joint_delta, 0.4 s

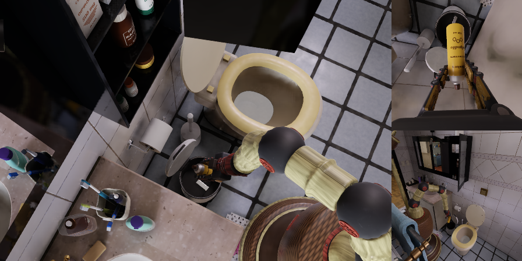R joints 6 38 66 72 -40 -24 6, 553 20 466, 39 23 -89, -48 88 1, 43. Torso joints 113. Camera 397 268 2135, 16 -20 -97, -78 -63 0

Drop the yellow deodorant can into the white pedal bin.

R480660455372511531506491
